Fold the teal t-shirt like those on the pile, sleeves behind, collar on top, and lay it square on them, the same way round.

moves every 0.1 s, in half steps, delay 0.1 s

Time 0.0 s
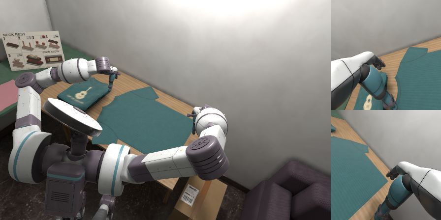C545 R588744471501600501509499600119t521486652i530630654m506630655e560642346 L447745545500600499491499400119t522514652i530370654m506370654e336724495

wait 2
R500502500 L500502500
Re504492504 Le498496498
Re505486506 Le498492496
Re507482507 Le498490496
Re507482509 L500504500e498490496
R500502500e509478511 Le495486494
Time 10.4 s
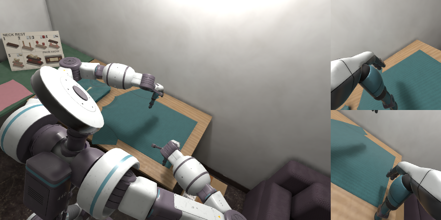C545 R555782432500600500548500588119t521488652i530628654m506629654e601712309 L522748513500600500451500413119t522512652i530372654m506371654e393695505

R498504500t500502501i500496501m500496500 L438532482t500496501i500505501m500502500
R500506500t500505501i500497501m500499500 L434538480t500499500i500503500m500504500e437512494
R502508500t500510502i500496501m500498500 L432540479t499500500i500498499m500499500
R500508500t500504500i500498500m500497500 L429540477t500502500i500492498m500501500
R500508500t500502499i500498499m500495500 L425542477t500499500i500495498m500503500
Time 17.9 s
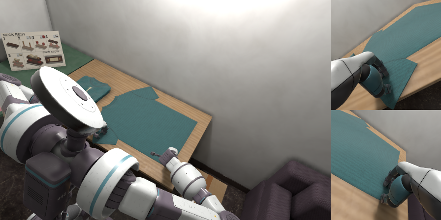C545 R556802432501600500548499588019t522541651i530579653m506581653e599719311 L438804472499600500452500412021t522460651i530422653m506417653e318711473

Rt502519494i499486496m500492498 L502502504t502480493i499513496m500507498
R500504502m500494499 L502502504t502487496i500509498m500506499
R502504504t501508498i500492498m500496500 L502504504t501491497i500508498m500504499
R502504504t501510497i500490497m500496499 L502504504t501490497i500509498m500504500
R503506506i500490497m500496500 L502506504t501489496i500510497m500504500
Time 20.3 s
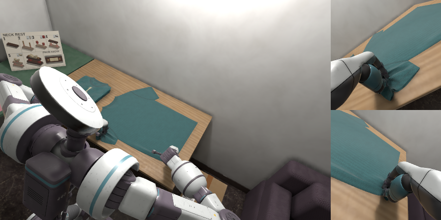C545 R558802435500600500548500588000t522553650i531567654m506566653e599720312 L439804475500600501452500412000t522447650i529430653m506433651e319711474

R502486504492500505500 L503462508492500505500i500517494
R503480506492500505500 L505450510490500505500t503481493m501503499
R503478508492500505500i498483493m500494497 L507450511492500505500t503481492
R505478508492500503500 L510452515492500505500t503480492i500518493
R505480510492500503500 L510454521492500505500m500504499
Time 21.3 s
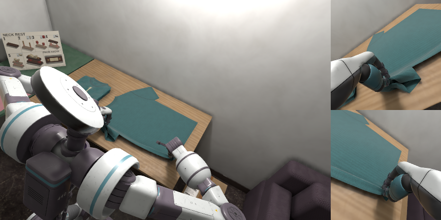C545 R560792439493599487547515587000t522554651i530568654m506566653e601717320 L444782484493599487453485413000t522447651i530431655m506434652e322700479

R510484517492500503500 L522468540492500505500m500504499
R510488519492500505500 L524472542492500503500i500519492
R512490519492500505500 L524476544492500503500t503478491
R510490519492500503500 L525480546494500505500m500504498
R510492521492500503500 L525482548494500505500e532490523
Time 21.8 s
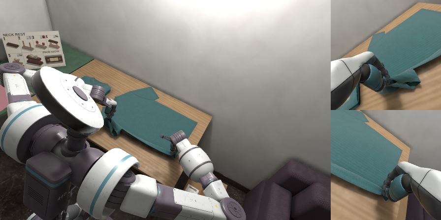C545 R562789443489597480547522586000t522554651i530568654m506566653e602718326 L450774495489597480453477414000t522447651i531431655m506436652e329698485

R510494521492500505500 L525486550492500503500t502478490e534490523
R512494521492500505500 L525488552492500503500e532494521
R510498521492500503500 L527494550492500505500e536500523
R512496523492500503500 L527494550494500505500e538498522
R512500521492500505500t503520492 L527500550494500505500
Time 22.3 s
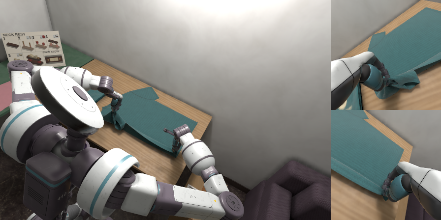C545 R565787448486595473546530584000t522554651i530568654m506566653e602718333 L457771508485595473454469416000t522446651i531431655m506436652e339697491

R512502521492500505500 L527506550494500503500
R510502521492500503500 L527508550494500503500
R508504517494500503500t503520491i499482492m501493497e499498526 L522510540494500503500
R505502510 L510506523
hold
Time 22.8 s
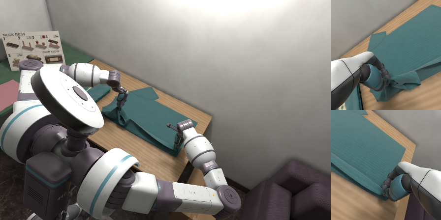C545 R568787453482593467544537582000t522554651i530568654m506566653e601719339 L463773520482593467455463419000t522446651i531431655m506436652e348698495

hold
hold
L500500500
hold
R502502500 L502502502
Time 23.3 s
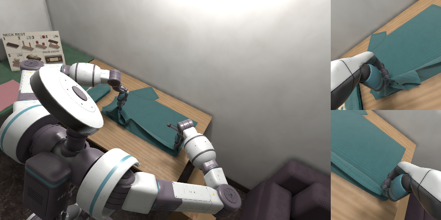C545 R567787453482593468544537582000t522554651i531568654m506566653e601719339 L463773520482593468455463418000t522446651i531431655m506436652e347698495

R502502500
L500500500
hold
hold
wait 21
R503498508 L510502515
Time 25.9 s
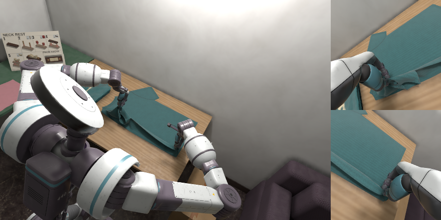C545 R568788453482593468544537582000t522554651i531568654m506566653e601719339 L463773520482593468455463418000t522446651i531431655m506436652e348698495

R508496515 L517504530
R510500519498500500500 L522512538496500502500
R510506517494500503500 L522522540494500503500e538504514
R510510515494500503500 L520526538494500503500
R508510515494500503500 L519526534494500503500
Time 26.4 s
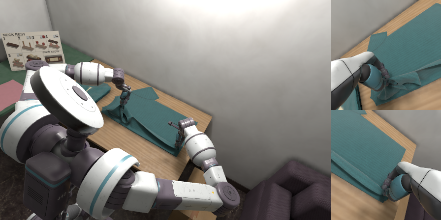C545 R570788457481592465544540581000t522554651i531568654m506566653e601720344 L468776528481592465456460420000t522446651i531431655m506436652e356700498

R507512513494500503500 L517528530494498503500
R507514513494500503500 L515532529494500503500
R507516511494500503500 L515534527496500502500
R505514512494500503500 L513534525496500504500
R505514510494500503500 L512536521494500505500
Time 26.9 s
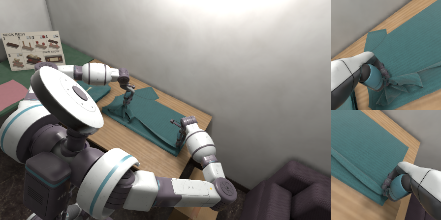C545 R572792460478589460543546578000t522554651i531568654m506566653e599722350 L472785536478589459458454422000t522446651i531431655m506436652e366704500

R505516508494500503500 L510538519494500503500
R503518506494500503500 L508540515494500503500e526512503
R505518506494500503500 L505540512494500503500
R502518504494500505500 L505540508496500502500
R502516502494500505500 L503540506496500502500
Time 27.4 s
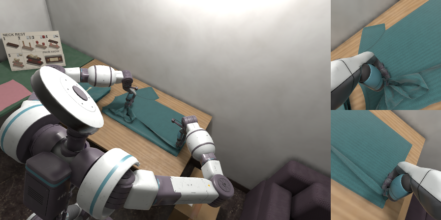C545 R573796462476586455541551576000t522554651i531568654m506566653e598724354 L474794540475586454459448425000t522446651i531431655m506436652e373709501

R500510502496500502500 L502524502498500502500
hold
hold
R500498498
hold
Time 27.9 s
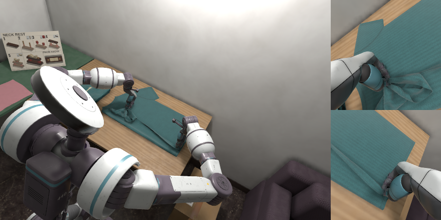C545 R572798462474585454540553575000t522554651i531568654m506566653e597725355 L474798540474585453460447425000t522446651i531431655m506436652e375710501

hold
R500500500
hold
hold
R502500504
R507500507 L502500502
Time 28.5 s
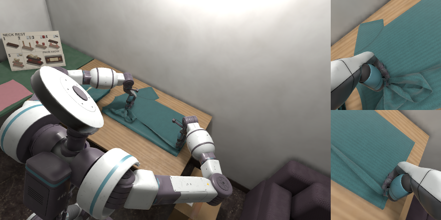C545 R573797462474585454540553575000t522554651i531568654m506566653e597725355 L474798540474585454460447425000t522446651i531431655m506436652e375710501

R507500511498502500500
R505502512 Lt503479491
R503500510502500498500t502513495i499487495m500496498 L500498502500500498500t502486494i498514494m500501500
R503496506t500501500i499495498m500501500 L500496504502500498500t500498499i499506497m500497501
R502494504504500498500t500489502i499505500m500508501 L500494504504500498500t500510502i499496500m500491503
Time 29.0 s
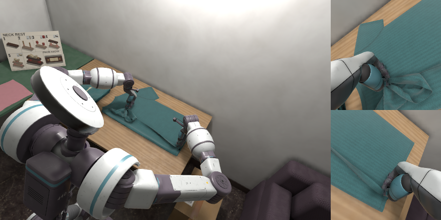C545 R574797464475585454541553574000t522554651i531568655m506566653e597725357 L475798541475585454459447425000t521446651i530431655m506436652e375710501

R502496504504500498500t500491502i499502500m500504501 L502494504t500509502i500499500m500494502
R503496506504500498500t500490502i500506501m500506501 L502494504504500498500t501512502i499495500m500494501
R503494506t500496501i500503501m500502501 L505496506t500504501i500498500m500498500
R503494506504500500500t500495500i500505500m500505500 L503496506504500498500t500504500i500495500m500496500
R503496506504500498500t500499500i500500499m500501500 L502494504t500501500i500498500m500498500
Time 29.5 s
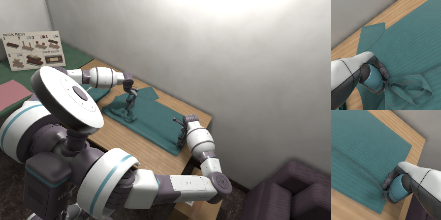C545 R575796466476587456542550576011t521542654i530574655m506573655e597724356 L476797542477587456458450424011t521458653i530427654m506427654e374710501

R502496504504500498500t500497500i500503500m500503500 L502494504504500500500t500504500i500496500m500495500
R503494506504500498500t500499500i500501500m500501500 L503494506504500498500t500501500i500499500m500498500
R505490508506500497500t500496500i500505500m500504500e506490495 L503490506506500495500t500504500i500496500m500496500
R505484510510500495500t500499500i500501500m500501500 L503484506510500495500t500502500i500499500m500499500
R507476511513500493500t500496500i500504500m500504500 L505476508513500493500t500505500i500496500m500496500e482484500
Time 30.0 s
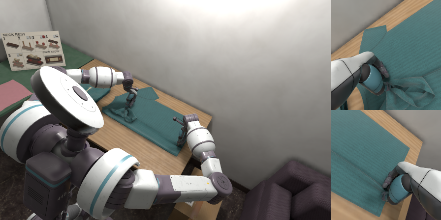C545 R576794468478589460543545578019t521538653i530578654m506578654e598723356 L476795544479589460457455422019t521462653i530422654m506422654e372709500

R507472513517500490500t500499500i500501500m500501500 L505472510517500492500t500501500i500499500m500499500
R509472513517500490500t500496500i500504500m500504500 L505468510519500490500t500504500i500496500m500496500
R508474515517500490500t500499500i500501500m500501500 L505472508517500490500t500501500i500498500m500499500
R508472515519500490500t500496500i500504500m500504500 L505472510517500490500t500504500i500495500m500496500
R508474515517500492500t500499500i500501500m500501500 L505474510517500490500t500501500i500499500m500499500
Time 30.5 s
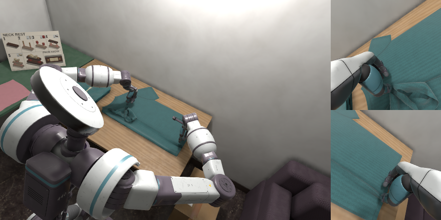C545 R578787472486596474547529583025t521535653i530581655m506581655e600721351 L478788546486596474454471416027t521466653i530418654m506418654e366705500

R507478511515500492500t500496500i500504500m500504500 L505476508513500493500t500504500i500497500m500496500
R505482510512500495500t500496500 L503480508511500493500
R503490506508500497500i500503500m500503500 Li500498500
L500498500
hold
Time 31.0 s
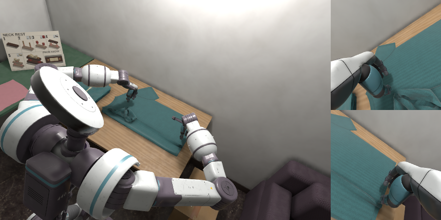C545 R580782475491598485548517586035t521530653i530586655m506586655e600720348 L479783549492598484453482414035t521470653i530414654m505414654e362705499

hold
L497500490502510500500
L494500479506522497500
L491500471506528497500e469492491
L491498469506532495500e467490491
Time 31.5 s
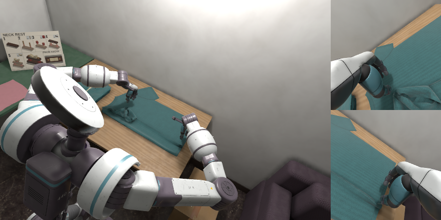C545 R580783475491598485548518586036t521530653i530586655m506586655e600720348 L478783545491599488442485420035t521470653i530414654m505414654e358704498

L493498467506536495500
L490506465506538495500
L490504465503538494500
L488504465503538494500
L491504467503538494500
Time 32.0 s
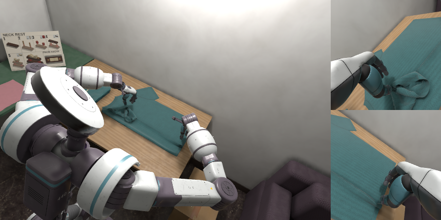C545 R580783475491598485548517586036t521530653i530586655m506586655e600720348 L476783537493600496419492441035t521470653i530414654m506414654e349704494

L491506469501536494500
L493510471501534494500e481494492
L493512475501532494500
L494512477500528496500
L494514479498526496500
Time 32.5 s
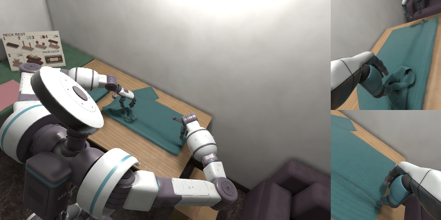C545 R580783475491598485548517586036t521530653i530586655m506586655e600720348 L474785529497600500405498470035t521470653i530414654m506414654e344703492

L496514484500524496500
L497514486500520498500
L497514488500516500500
L499512492498514498500
L501510494498512498500
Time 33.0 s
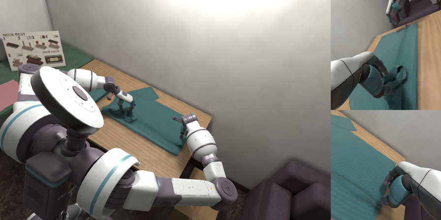C545 R580783475491598485548517586036t521530653i530586655m506586655e600720348 L473789525500600500401500490035t521470653i530414654m506414654e343705492

L499510494500508500500
hold
L500504498500502500500
hold
hold
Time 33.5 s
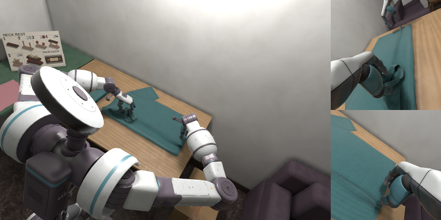C545 R580783475491598485548517586036t521530653i530586655m506586655e600720348 L473791524500600501400500494035t521470653i530414654m505414654e344706492

hold
hold
L500498500
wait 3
L498506498
L498512498
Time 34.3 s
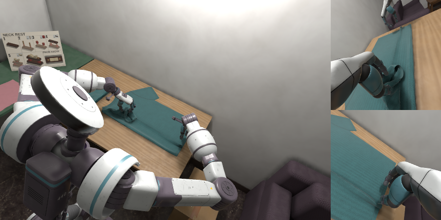C545 R580783475491598485548517586036t521530653i530586655m506586655e600720348 L473791524500600500400500494035t521470653i530414654m505414654e344706491

L498518498
L500518498
L500520496e504502502
L498522496498500500500
L498520496
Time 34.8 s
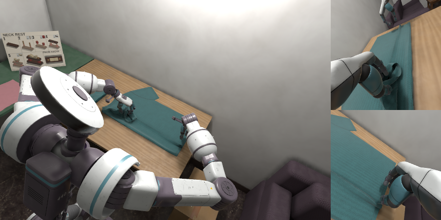C545 R580783475491598485548517586036t521530653i530586655m506586655e600720348 L473796523500600500400500494035t521470653i530414654m505414654e344707491

L500520496
L500518498
L498514498
L498508500
hold
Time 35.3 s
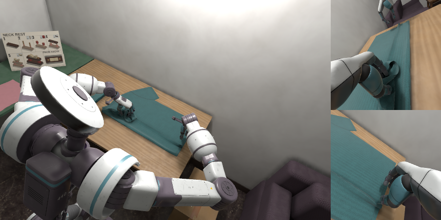C545 R580783475491598485548518586036t521530653i530586655m506586655e600720348 L472800523500600499400500494035t521470653i530414654m506414654e344709491

L500500500
Lt501498500i500501500m500501500
Lt501497500
Lt501492498i500504499m500502499
Lt501488497i500507498m500504499
Lt501486497i500508498m500504499
Lt501483495i500511497m501506498
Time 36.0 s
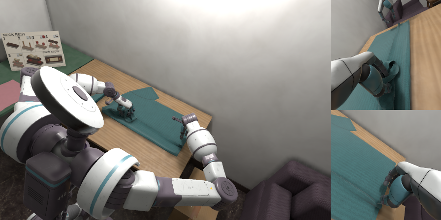C545 R580783475491598485548518586036t521530653i530586655m506586655e600720348 L472800523500600499400500494017t522457651i530421653m506418653e344709491

Lt501486496i500510498m501506499
Lt501493498i500506499
Lt500498500
Lm500502500
Lt500496499i500504499m500502500
Lt501494499i500505499m500503500
Lt501491497i499508498m500504499
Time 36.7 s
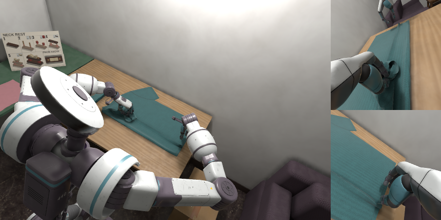C545 R580783475491598485548518586036t521530653i530586655m506586655e600720348 L472800523500600499400500494000t522447649i530428652m507425652e344709491

Lt502487496i499511497m500505499
Lt502487495i499512496m500505499
Lt502485494
Lt502484494i500514495m500504499
hold
Li500515495
Lt502484493m500504499
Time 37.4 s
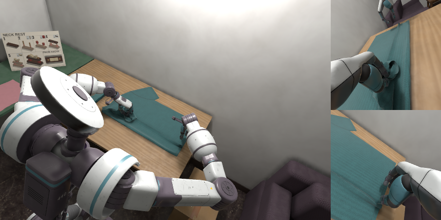C545 R580783475491598485548518586036t521530653i530586655m506586655e600720348 L472800523500600499400500494000t522446650i530429654m506431652e344709491

Lt502483493i499516495
Lm500504499
Li500516494m500505498
Lt503481492
Li500516493m500505498
hold
Lt502481492
Li498516494
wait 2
L502492502500500502500i499517493
L503484506t503480492
L505478508500498504500
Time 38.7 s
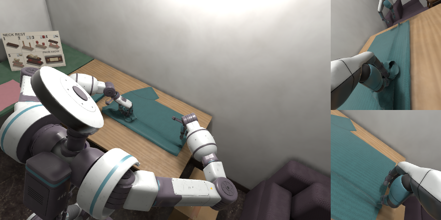C545 R580783475491598485548518586036t521530653i530586655m506586655e600720348 L473799523499600500400499494000t522446651i530430654m506433652e345708492

L505478510500496504500
L507476511501496506500m501505498
L508476515499496506500i499518493
L510476519499496506500
L512480521499494506500e521484512
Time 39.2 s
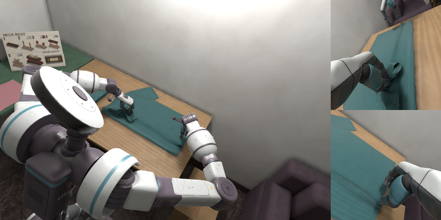C545 R580783475491598485548517586036t521530653i530586655m506586655e600720348 L474793526495600499401495491000t522446651i529429654m506433652e348706493

L514482523501494508500t503480491
L515484527501494508500
L513490529499492510500
L515490533499492510500
L517494534499492510500
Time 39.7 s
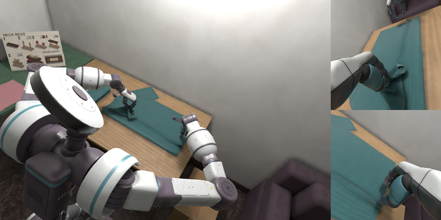C545 R580783475491598485548518586036t521530653i530586655m506586655e600720348 L478788534486599498402486484000t522446651i529429654m506433653e356703497

L517500534499492508500
L518502536499492508500
L518504536499492508500e542494514
L517504534499492508500
L517506532499492508500
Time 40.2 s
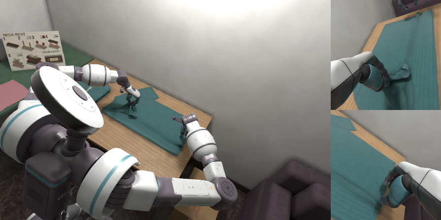C545 R580783475491598485548518586036t521530653i530586655m506586655e600720348 L482789542480598495405479478000t522446651i529429654m506433653e367703501

L515508531499492508500
L513506525501494506500
L507504513
hold
L500500500
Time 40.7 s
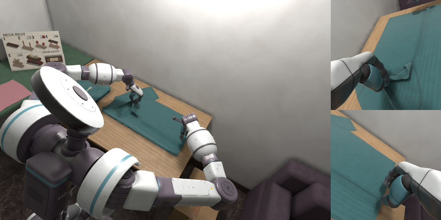C545 R580783475491598485548518586036t521530653i530586655m506586655e600720348 L485791548475597493407474473000t522446651i529429654m506433653e374703502

hold
hold
hold
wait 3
L500506502498498502500
L502512502498498504500
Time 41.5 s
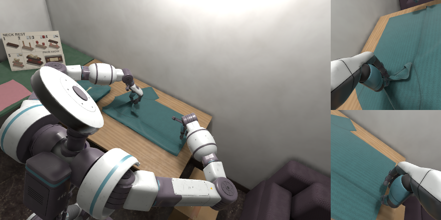C545 R580783475491598485548517586036t521530653i530586655m506586655e600720348 L485791548475597493407474473000t522446651i529429654m506433653e374703502

L504518502499498506500
L502518504499496506500
L502520504499496508500
L502522502497496508500
L502522502497496508500
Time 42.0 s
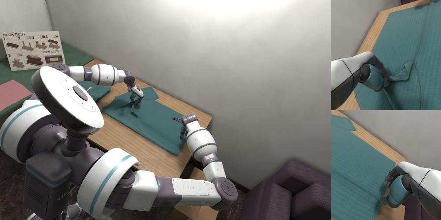C545 R580783475491598485548517586036t521530653i530586655m506586655e600720348 L485795549470595490410468471000t522446651i529429654m506433653e380705502

L500520504499496506500e522500504
L502518504499498506500
L502512502498498504500i500518493m500505498
L502506502t502487495i500514495m500503499
L504500502502498498500t500499500i500505499m500499501
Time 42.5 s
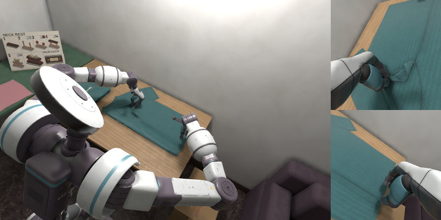C545 R580783475491598485548518586036t521530653i530586655m506586655e600720348 L485800550465593487412463469000t522446651i530429654m506433653e384706503

R500500500 L506496501502498496500t499511502i500497500m500493502
L504496502502498496500t499509502i500499500m500496502
L504496502t500512502i500495500m500494501
L504496502502498498500t500504501i500498500m500498500
L504496504502498496500t500505500i500496500m500496500
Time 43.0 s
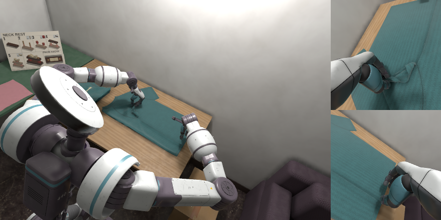C545 R580783475491598485548517586036t521530653i530586655m506586655e600720348 L487799550468594488412465467011t521458653i530426654m506426655e383706503

L504496504502498496500t500501500i500499500m500499500
L504496502502498496500t500503500i500496500m500496500
L504494504502496496500t500501500i500499500m500499500
L505490506501494494500t500504500i500496500m500496500
L505484508503492492500t500501500i500499500m500499500
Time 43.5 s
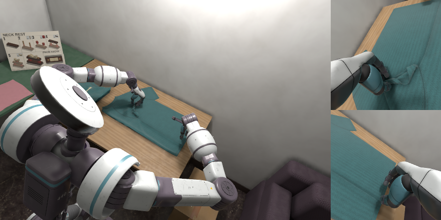C545 R580783475491598485548518586036t521530653i530586655m506586655e600720348 L488798551472595488412469464018t521461653i530423654m506423655e381706503

L505478510505488489500t500504500i500496500m500496500
L507472511505484489500t500501500i500499500m500499500
L507470513507484487500t500504500i500496500m500496500
L507468513509484487500t500501500i500499500m500499500
L507470513509484487500t500504500i500496500m500496500e476486498
